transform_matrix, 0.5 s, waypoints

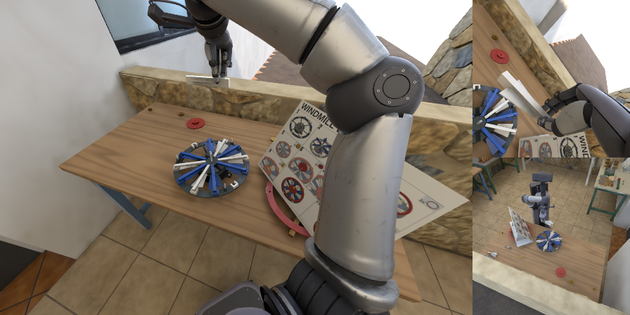R 536 -184 389, -2 2 -100, 76 -65 -3, 5, tips 13 29 104, 21 47 105, 6 47 105, -8 36 47. Base. Head -26 46. Camera 124 -37 538, 63 -30 -72, -43 -90 0
matrix: 0.646 0.763 -0.017 0.536 0.763 -0.646 0.020 -0.184 0.004 -0.026 -1.000 0.389; gripper: 0.005; thumb: 0.013 0.029 0.104; index: 0.021 0.047 0.105; middle: 0.006 0.047 0.105; ring: -0.008 0.036 0.047
base: 0.000 0.000 0.000
head: -0.448 0.798

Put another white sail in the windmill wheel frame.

matrix: 0.943 0.334 -0.013 0.607 0.334 -0.942 0.042 -0.132 0.002 -0.044 -0.999 0.233; gripper: 0.000; thumb: 0.015 0.043 0.099; index: 0.019 0.041 0.103; middle: 0.005 0.041 0.102; ring: -0.008 0.035 0.048
head: -0.447 0.798
